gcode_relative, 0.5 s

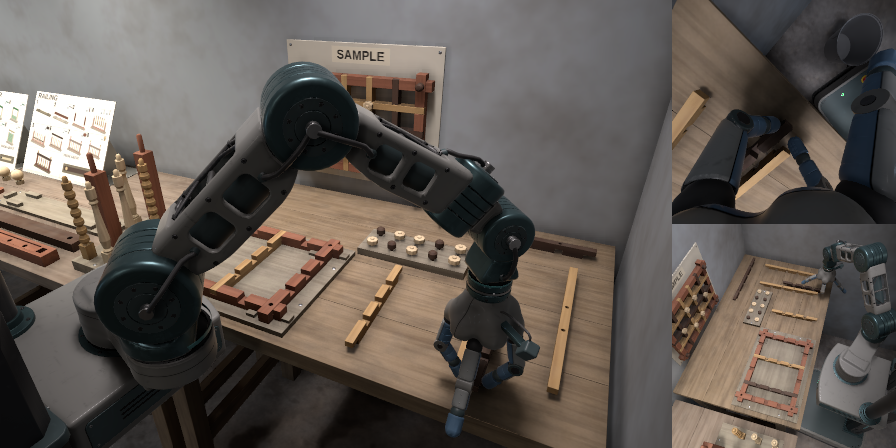R 320 -468 838, 0 0 -100, -11 99 0, 22, tips 0 -20 157, 124 0 138, 0 21 157, -124 0 138. Base. Camera -240 -612 1410, 71 51 -48, 56 -82 -3

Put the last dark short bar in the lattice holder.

G91 G1 X-0.2 Y0.0 Z-12.0 A0.0 B0.0 C0.0 S22.5
